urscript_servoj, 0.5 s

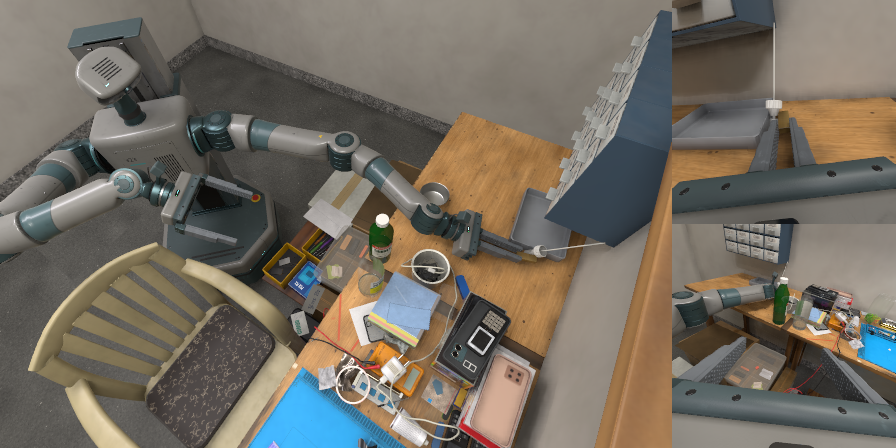R joints 111 5 -81 107 -114 44 -126, 499 310 184, 31 85 -42, 94 -34 0, 128. L joints 88 67 -86 44 -157 38 70, 690 1004 25, 49 83 -25, 86 -51 0, 19. Torso joints 343. Camera 998 509 884, -51 4 -86, 20 98 -7
servoj([1.9383, 0.0878, -1.4059, 1.8644, -1.9919, 0.7726, -2.2011]) # right
rq_move(1) # right
servoj([1.5344, 1.1769, -1.5091, 0.7653, -2.7446, 0.6703, 1.2226]) # left
rq_move(217) # left
set_torso([0.343])

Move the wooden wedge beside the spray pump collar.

servoj([1.5324, 1.1923, -1.5074, 0.8001, -2.7519, 0.6880, 1.2336]) # left
rq_move(255) # left
